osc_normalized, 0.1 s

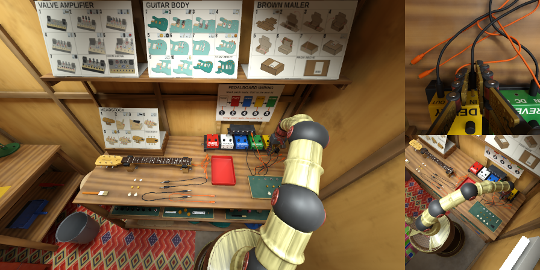R 645 -395 71, 3 0 -100, 11 99 0, 12. Base. Camera 59 178 901, 70 -8 -71, -11 -99 0

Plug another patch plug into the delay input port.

[0.032, -0.004, 0.000, 0.000, 0.000, 0.000, 1.00, 0.000, 0.000, 0.000]
